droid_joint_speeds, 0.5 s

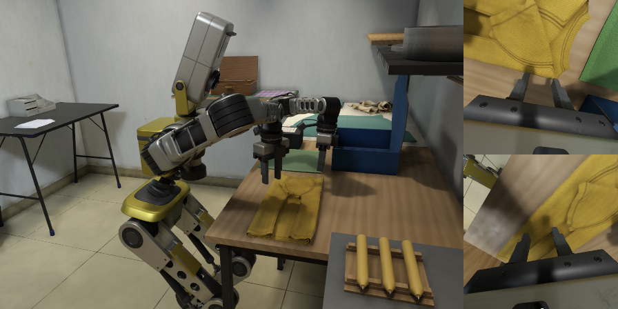R joints 122 22 -104 117 -64 77 -59, 320 -32 853, 0 0 -100, 54 84 0, 44. L joints 92 39 -81 94 100 -98 -123, 455 150 833, -8 -11 -99, -2 99 -11, 45. Torso joints 219. Base. Camera 545 -1042 1307, -31 89 -34, 95 32 -4

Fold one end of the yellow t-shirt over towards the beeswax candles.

[-0.09, -0.40, 0.11, -0.29, 0.00, 0.06, -0.21, 0.60, -0.03, 0.03, 0.00, 0.00, -0.01, 0.01, -0.07, 0.59, 0.001, 0.000, 0.000, 0.000]
